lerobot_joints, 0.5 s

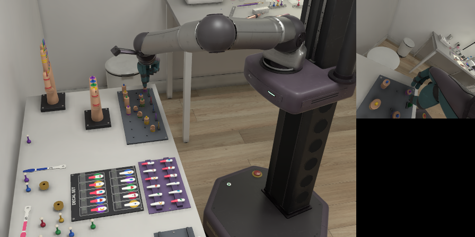R joints -17 73 -66 101 40 40 62, 414 -320 813, -1 0 -100, -44 -90 1, 20, tips 15 29 125, 23 64 125, 6 65 125, -10 40 66, -21 39 60. Torso joints 653. Base. Camera 924 955 1629, -37 -72 -58, -89 45 1
{"j1.pos": -16.8, "j2.pos": 72.9, "j3.pos": -66.4, "j4.pos": 100.8, "j5.pos": 39.5, "j6.pos": 40.0, "j7.pos": 62.2, "grip.pos": 21, "thumb_x.pos": 14.6, "thumb_y.pos": 29.3, "thumb_z.pos": 124.7, "index_x.pos": 23.4, "index_y.pos": 64.2, "index_z.pos": 125.5, "middle_x.pos": 6.5, "middle_y.pos": 64.6, "middle_z.pos": 125.4, "ring_x.pos": -9.6, "ring_y.pos": 40.4, "ring_z.pos": 66.2, "little_x.pos": -21.4, "little_y.pos": 38.6, "little_z.pos": 59.6, "t1.pos": 652.7, "forward.pos": 0.0, "left.pos": 0.0, "turn_left.pos": 0.0}

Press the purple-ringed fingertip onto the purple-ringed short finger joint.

{"j1.pos": -15.2, "j2.pos": 61.9, "j3.pos": -61.1, "j4.pos": 108.3, "j5.pos": 37.7, "j6.pos": 23.7, "j7.pos": 43.2, "grip.pos": 21, "thumb_x.pos": 14.6, "thumb_y.pos": 29.1, "thumb_z.pos": 124.7, "index_x.pos": 23.4, "index_y.pos": 64.7, "index_z.pos": 125.6, "middle_x.pos": 6.4, "middle_y.pos": 64.9, "middle_z.pos": 125.8, "ring_x.pos": -9.7, "ring_y.pos": 40.6, "ring_z.pos": 66.3, "little_x.pos": -20.8, "little_y.pos": 38.7, "little_z.pos": 58.9, "t1.pos": 652.8, "forward.pos": 0.2, "left.pos": 0.0, "turn_left.pos": 0.0}
